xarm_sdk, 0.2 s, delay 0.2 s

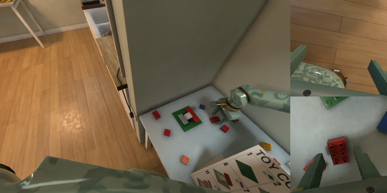R 480 -342 779, -1 0 -100, 95 32 -1, 52. L -59 315 513, -20 30 -93, 84 55 0, 110. Base. Camera 139 12 1362, 58 10 -81, 16 -99 0
right.set_servo_cartesian([480.0, -341.6, 778.7, -179.4, 0.0, 108.8])
right.set_gripper_position(402)
left.set_servo_cartesian([-58.8, 314.6, 512.8, -180.0, -21.3, 123.2])
left.set_gripper_position(850)
base.move(0.0, 0.0, 0.0)

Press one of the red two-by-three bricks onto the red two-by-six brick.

right.set_servo_cartesian([478.7, -340.6, 762.9, -179.4, 0.1, 108.8])
left.set_servo_cartesian([-58.7, 314.7, 512.6, -180.0, -21.3, 123.2])
base.move(0.1, 0.1, 0.0)
